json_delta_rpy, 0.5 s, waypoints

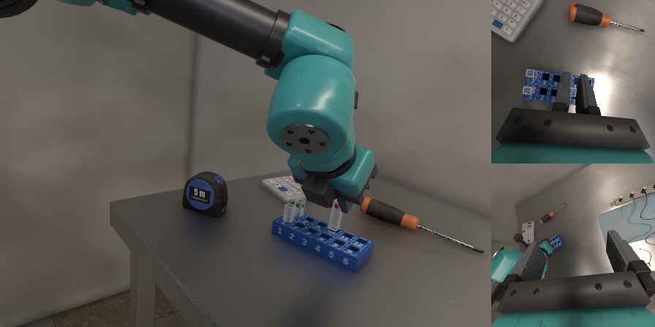R 684 -392 345, 78 6 -63, -10 -97 -23, 94. L 808 -162 88, 69 16 -71, 22 -97 0, 12. Camera 383 -447 284, 61 73 -31, 78 -61 10

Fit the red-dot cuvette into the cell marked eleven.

{"right": {"position": {"x": 0.0, "y": 0.0, "z": -0.1}}, "left": {"position": {"x": 23.8, "y": -10.3, "z": -3.0}, "rotation": {"roll": 0.0, "pitch": 0.2, "yaw": 0.0}, "grip": 0.10}}
